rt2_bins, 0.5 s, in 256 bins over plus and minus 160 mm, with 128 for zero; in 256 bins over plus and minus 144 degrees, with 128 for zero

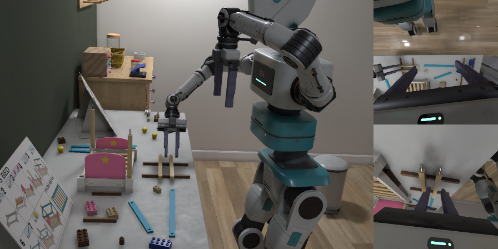R 437 -209 58, 10 69 -71, -99 14 -1, 35. L 340 152 418, 0 0 -100, 0 100 0, 128. Base. Camera 741 1402 772, -21 -92 -33, -98 20 6

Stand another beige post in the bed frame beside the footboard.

0 128 131 124 128 128 128 186 128 128 128 128 128 128 0 128 128 128
